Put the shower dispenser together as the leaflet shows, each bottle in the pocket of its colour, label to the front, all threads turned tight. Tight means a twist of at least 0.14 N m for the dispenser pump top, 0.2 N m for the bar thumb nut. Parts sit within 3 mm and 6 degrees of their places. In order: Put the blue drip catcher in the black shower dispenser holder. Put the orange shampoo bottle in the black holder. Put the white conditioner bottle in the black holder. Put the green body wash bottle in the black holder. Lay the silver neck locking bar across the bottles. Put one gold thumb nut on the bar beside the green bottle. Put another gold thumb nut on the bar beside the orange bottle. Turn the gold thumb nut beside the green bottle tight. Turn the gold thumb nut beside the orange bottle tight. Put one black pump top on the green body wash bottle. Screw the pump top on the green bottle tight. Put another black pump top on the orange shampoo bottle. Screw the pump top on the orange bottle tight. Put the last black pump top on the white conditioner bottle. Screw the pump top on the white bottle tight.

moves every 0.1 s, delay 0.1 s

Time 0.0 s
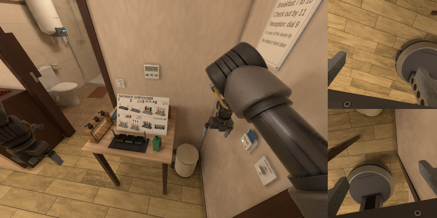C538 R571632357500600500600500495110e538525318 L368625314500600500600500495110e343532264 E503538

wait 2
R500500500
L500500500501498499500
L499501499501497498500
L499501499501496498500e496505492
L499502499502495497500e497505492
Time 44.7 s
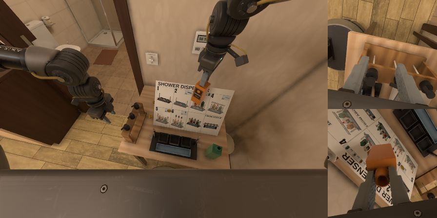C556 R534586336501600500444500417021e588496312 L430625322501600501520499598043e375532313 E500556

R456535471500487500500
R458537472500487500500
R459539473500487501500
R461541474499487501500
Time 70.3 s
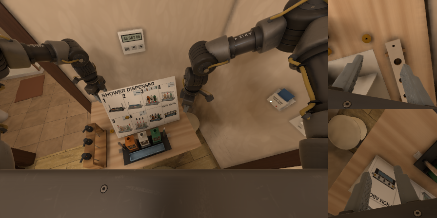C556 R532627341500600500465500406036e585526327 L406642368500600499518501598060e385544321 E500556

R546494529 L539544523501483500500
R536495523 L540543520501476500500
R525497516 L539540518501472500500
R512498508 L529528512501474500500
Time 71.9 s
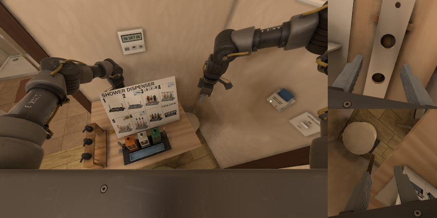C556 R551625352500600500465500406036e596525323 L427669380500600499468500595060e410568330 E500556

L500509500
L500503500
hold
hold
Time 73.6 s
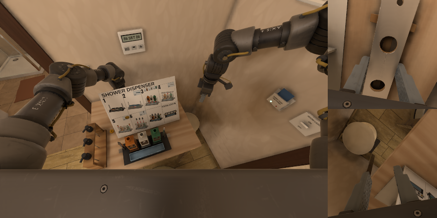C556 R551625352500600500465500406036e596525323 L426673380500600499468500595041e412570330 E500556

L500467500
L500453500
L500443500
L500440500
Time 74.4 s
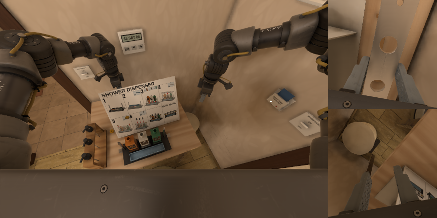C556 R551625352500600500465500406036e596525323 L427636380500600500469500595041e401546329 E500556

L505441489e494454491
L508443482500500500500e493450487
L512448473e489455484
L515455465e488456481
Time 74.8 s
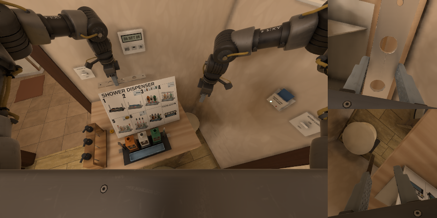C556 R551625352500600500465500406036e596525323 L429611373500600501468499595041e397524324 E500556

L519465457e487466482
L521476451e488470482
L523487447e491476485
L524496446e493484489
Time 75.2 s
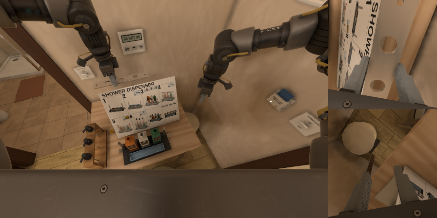C556 R551625352500600500465500406036e596525324 L436601358499600501468499595041e394515318 E500556

L524505445e495495495
L524513446e499503501
L523522448e504508506
L522528451
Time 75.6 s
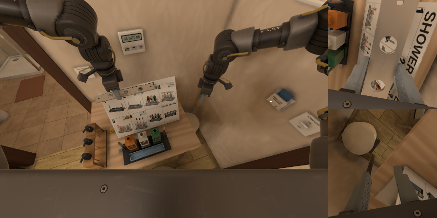C556 R551625352500600500465500406036e596525324 L446605335499600501468499595041e393512317 E500556

L522532454
L520535456
L519539458
L518541460
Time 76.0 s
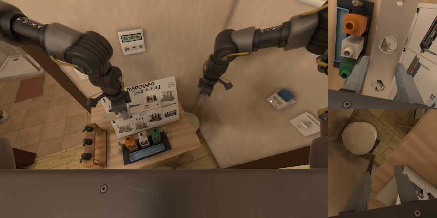C556 R551625352500600500465500406036e596525323 L454618318499600500468500595041e401520324 E500556

L517542463
L515542466
L511534473
L508523482
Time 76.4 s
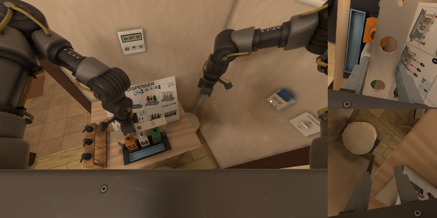C556 R551625352500600500465500406036e595525323 L459634304499600500468500595041e414535331 E500556

L504511491
hold
L500500499
hold
hold
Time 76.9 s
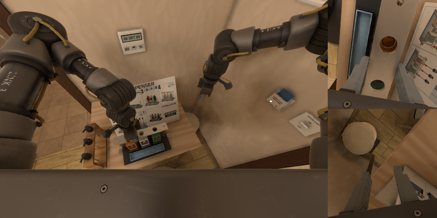C556 R551625352500600500465500406036e596525323 L460637302500600500468500595041e417539332 E500556

L500504500
L499509500
L499511500
L500510501
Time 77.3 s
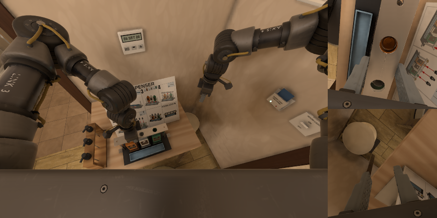C556 R551625352500600500465500406036e595525324 L460640302500600500468500595041e417540332 E500556

L500510500
L500511500
L500511500
L500509499
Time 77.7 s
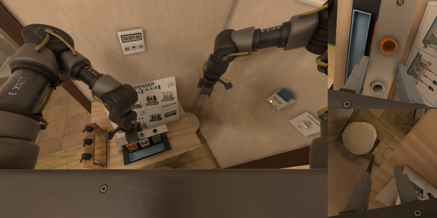C556 R551625352500600500465500406036e596525323 L460644302500600500468500595041e417545333 E500556

L500505500
L500502500
hold
hold
L500501499500500500513
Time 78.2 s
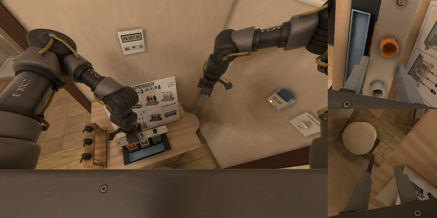C556 R551625352500600500465500406036e596525323 L460646302500600500469500595041e417548333 E500556

hold
hold
hold
L500499500
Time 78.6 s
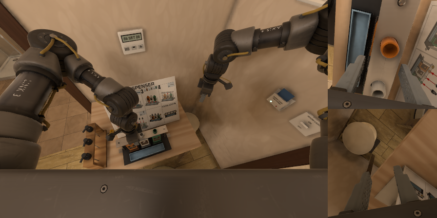C556 R551625352500600500465500406036e596525323 L460646302500600500469500595054e417548333 E500556

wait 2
L500500500
hold
L500499500
L500493501500500499500
L498485503500500499486
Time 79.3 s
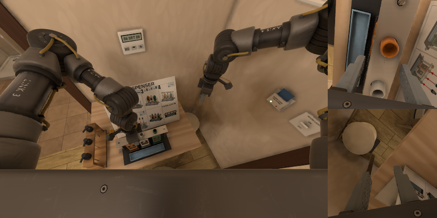C556 R551625352500600500465500406036e596525323 L460645302500600500469500595054e416547333 E500556

L492474513501500498500
L486465524501500498500
L480459532501500497500
L477458535
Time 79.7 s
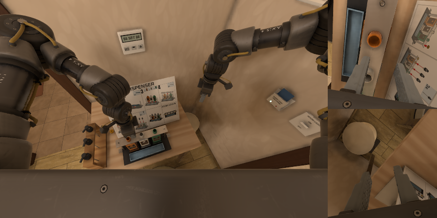C556 R551625352500600500465500406036e595525323 L457635308502600501469500595040e408539330 E500556

L474459536501500498500e453464474
L473460535
L471461535501500498500
L469464534500500498500
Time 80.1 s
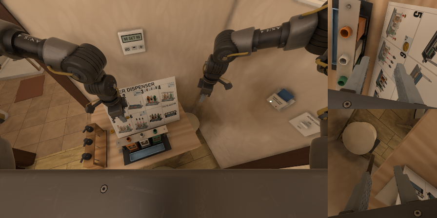C556 R551625352500600500465500406036e596525324 L447619322505600502469500595040e390525321 E500556

L465466535501500498500
L462469534501500498500
L458472533501500498500
L456476532501500498500e477493476
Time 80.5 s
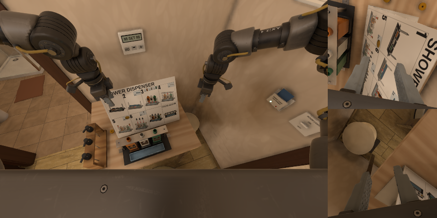C556 R551625352500600500465500406036e596525324 L431605337509600503469500595040e373519307 E500556

L454481531501500498500e480495479
L452489529501500498500
L451504526501499498500
L453520522501499498500
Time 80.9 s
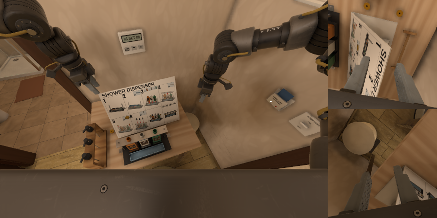C556 R551625352500600500465500406036e595525324 L412601349512599504469500595040e366519300 E500556

L464537516501500498500
L476550510501500498500
L489558504
L496560501e499530508
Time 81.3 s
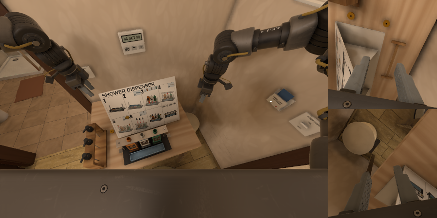C556 R551625352500600500465500406036e596525324 L402615354515599504469501595040e362527300 E500556

L500561500e502529510
L501561500
L502560500
L502561499
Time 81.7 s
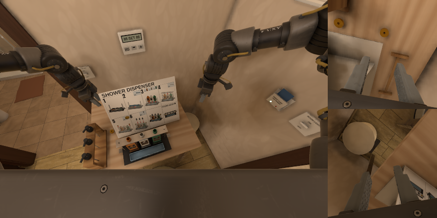C556 R551625352500600500465500406036e596525324 L401641354515599504468501595040e363542305 E500556

L502560499
L502558499501500500500
L502546499
L502532499
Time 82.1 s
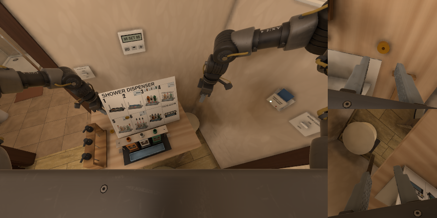C556 R551625352500600500465500406036e596525323 L401661354515599504469501595040e366553308 E500556

L502516500
hold
hold
hold
hold
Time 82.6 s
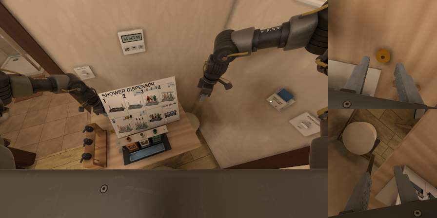C556 R551625352500600500465500406036e596525324 L402667354515599505469500595040e368558309 E500556

L500505500
L500510499
L500516499
L500518500
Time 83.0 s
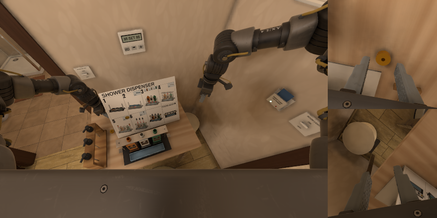C556 R551625352500600500465500406036e596525324 L402670354515599505468500595040e368560309 E500556

L500514500
L500508500
hold
L500501500
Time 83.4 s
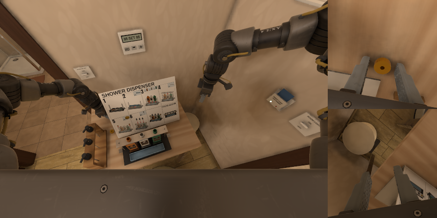C556 R551625352500600500465500406036e596525323 L402674354515599505468500595040e369563310 E500556

hold
L500500500500500500460
hold
hold
hold
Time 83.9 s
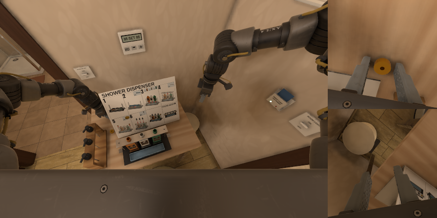C556 R551625352500600500465500406036e596525323 L402674354515599505468500595031e370563310 E500556

hold
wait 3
L500492500
L500483500
L500466500
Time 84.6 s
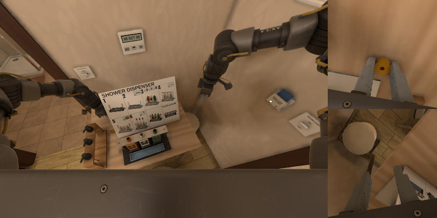C556 R551625352500600500465500406036e596525323 L402674354515599505468500595024e369563310 E500556

L501453499
L500443499
L501440500
L500439500
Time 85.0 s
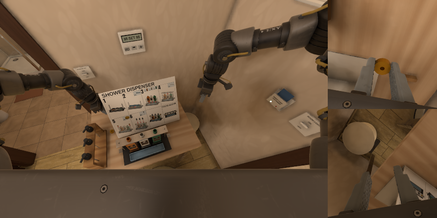C556 R551625352500600500465500406036e596525324 L402657353515599505468500595024e365553307 E500556

L500439500
L500439500
L502439500e498464491
L505439498
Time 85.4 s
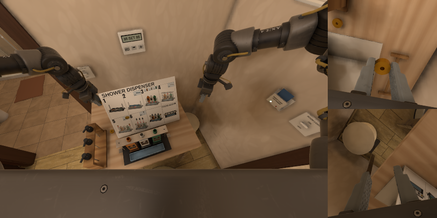C556 R551625352500600500465500406036e596525323 L402630354515599505468500595024e361536301 E500556

L511441496
L523448490
L535459486
L546474482
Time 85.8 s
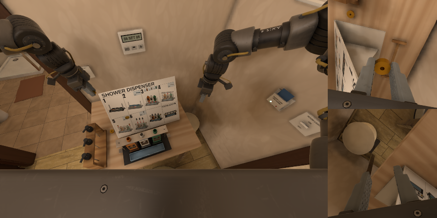C556 R551625352500600500465500406036e596525324 L406611352515599505468500595024e362527299 E500556

L554487479
L557499477e522492519
L557504477e525494522
L556508477e529496524
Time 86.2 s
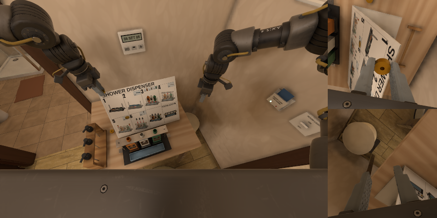C556 R551625352500600500465500406036e596525324 L428604343514599505468500595024e370522306 E500556

L557509477
L557511477
L556512478
L555514478
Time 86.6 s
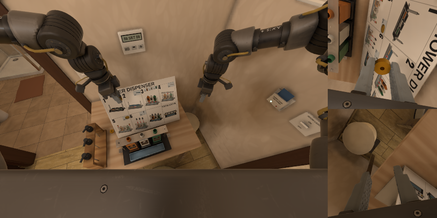C556 R551625352500600500465500406036e596525324 L450608334514599505468500595024e385521317 E500556

L555515478e552503527
L554516478
L554518478
L553520478
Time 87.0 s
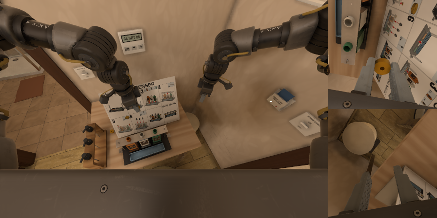C556 R551625352500600500465500406036e596525323 L468613327515599505468500595024e401523325 E500556

L553522479
L550526480
L544529482e555522508
L531528487
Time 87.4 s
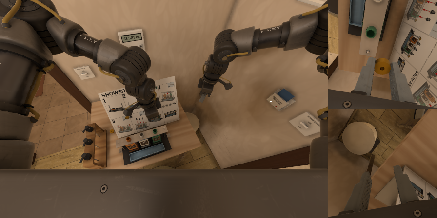C556 R551625352500600500465500406036e595525323 L489622318515599505468500595024e425530331 E500556

L517523493
L506513497
hold
hold
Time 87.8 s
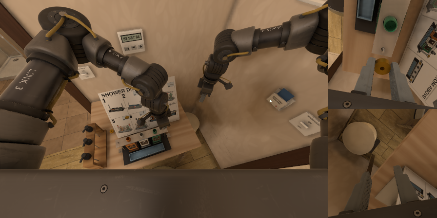C556 R551625352500600500465500406036e595525323 L497631315515599505468500595024e436537333 E500556

hold
hold
hold
L500507500
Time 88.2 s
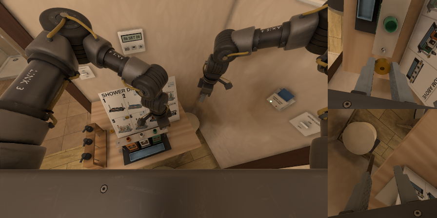C556 R551625352500600500465500406036e595525324 L497631315515599505468500595024e436537333 E500556

L500515500
L500521499
L500520500
L500516500
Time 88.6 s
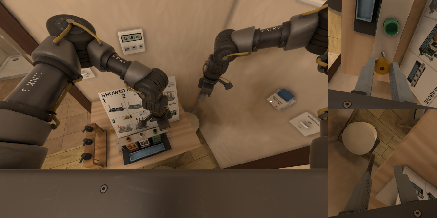C556 R551625352500600500465500406036e596525323 L498637314515599505469500595024e437543333 E500556

L499511500
L499508499
L500506500
L500503500
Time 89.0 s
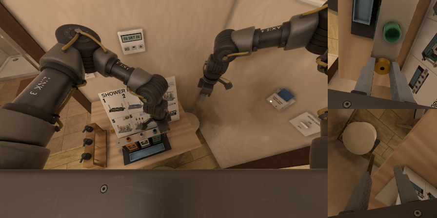C556 R551625352500600500465500406036e596525323 L497642315515599505468500595024e437546334 E500556

hold
hold
L500501499500500500510
hold
hold
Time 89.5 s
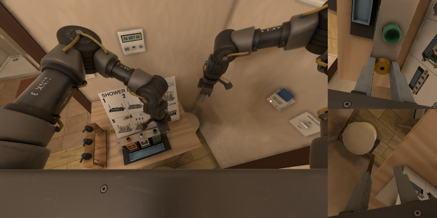C556 R551625352500600500465500406036e596525323 L497642315515599505468500595024e437546334 E500556

L500501500
hold
L500500500
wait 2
L500494500
L499488500
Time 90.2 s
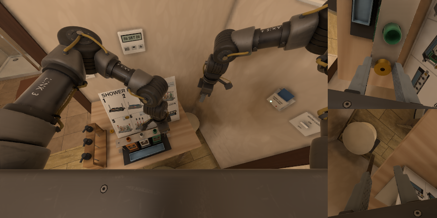C556 R551625352500600500465500406036e596525323 L497642315515599505468500595034e437546334 E500556

L491480502
L481476505500501501540
L467480509500502501540
L458488511499502501540e457484496
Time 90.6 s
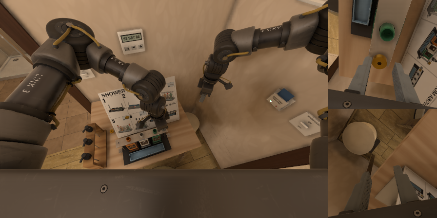C556 R551625352500600500465500406036e595525324 L493634316514599505469499595036e430539333 E500556

L453495512499502501540e453491494
L455497512500502501540
L465499509500502501529
L478500506500501501500
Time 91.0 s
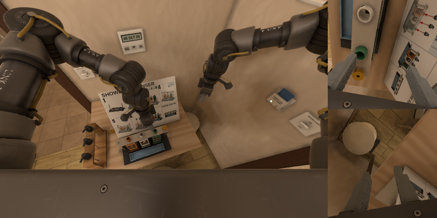C556 R551625352500600500465500406036e596525323 L478632320514599504472500596086e416536331 E500556

L489500503
hold
hold
hold
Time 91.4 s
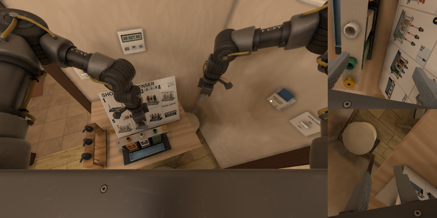C556 R551625352500600500465500406036e596525323 L471632322513599504472500596101e409536330 E500556

hold
B497500505
B489500518
R499499499 B477499536
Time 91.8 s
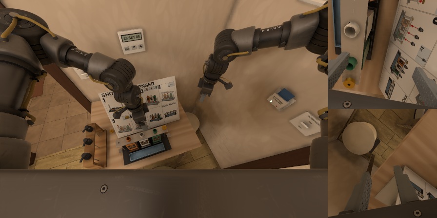C556 R551625352500600500465500406036e596525323 L471632322513599504472500596101e409536330 E500556

L498499496 B468498552
R496496496 B462498561
R496497497 B461498562
B466498555
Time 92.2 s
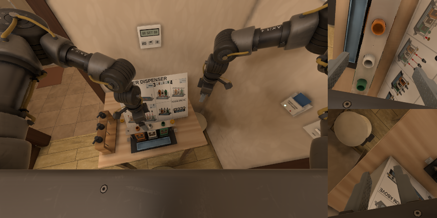C556 R550625352500600500465500406036e596525323 L471632321513599504472500596101e409536330 E500556

R503502501 B474499543
B485499523
hold
R503502502 L502501503
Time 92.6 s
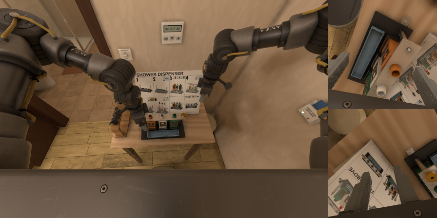C556 R550624353500600500465501406036e596525324 L471632322513599505472499596101e410536331 E500556

hold
hold
hold
L492504501500501501500
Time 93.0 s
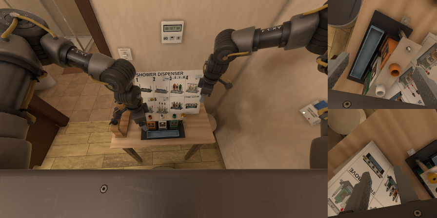C556 R551625352500600500465500406036e595525323 L471632321513599504472500596101e409536330 E500556

L484510507499502503500
L472520515499504504500
L464527522500506503500
L461532528500507503500
